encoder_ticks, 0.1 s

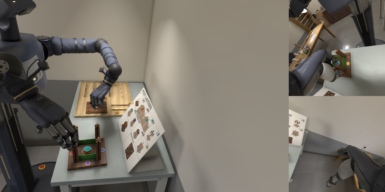R joints 94 95 -61 126 82 -90 45, 400 -420 417, 0 0 -100, 97 -26 0, 96, tips 15 -12 123, 21 106 124, 4 106 125, -13 107 122, -28 104 102. L joints 89 31 -97 100 123 -68 -76, 416 31 220, 3 -3 -100, 70 71 0, 9, tips 15 -29 124, 15 -64 125, 6 -44 74, -10 -40 66, -21 -39 60. Torso joints 762. Base. Camera 614 -836 817, 5 87 -50, 99 1 11
3112,3126,1350,3483,2984,1023,2555,96,15,-12,123,21,106,124,4,106,125,-13,107,122,-28,104,102,3063,2403,944,3181,3450,1273,1184,9,15,-29,124,15,-64,125,6,-44,74,-10,-40,66,-21,-39,60,762,0,0,2048

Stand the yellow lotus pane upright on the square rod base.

3111,3130,1345,3488,2981,1029,2557,96,15,-12,123,21,106,124,4,106,125,-13,107,122,-28,104,102,3060,2517,939,3263,3424,1314,1248,9,15,-29,124,15,-64,125,6,-44,74,-10,-40,66,-22,-39,60,766,0,0,2048
